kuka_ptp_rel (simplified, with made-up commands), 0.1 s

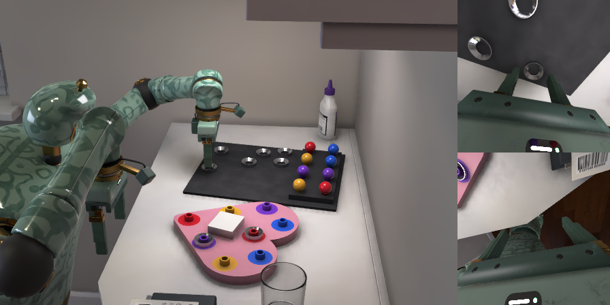R joints 155 48 -81 123 -91 133 -144, 369 -184 160, 0 0 -100, 0 -100 0, 110. L joints 138 73 -91 116 -126 138 -5, 477 358 49, 0 1 -100, 4 -100 -1, 57. Torso joints 101. Base. Camera 713 -1133 808, -11 89 -44, 99 12 -1

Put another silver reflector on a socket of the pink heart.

L: PTP_REL {A1 -1.23, A2 0.65, A3 0.33, A4 0.58, A5 0.51, A6 -1.60, A7 0.91}
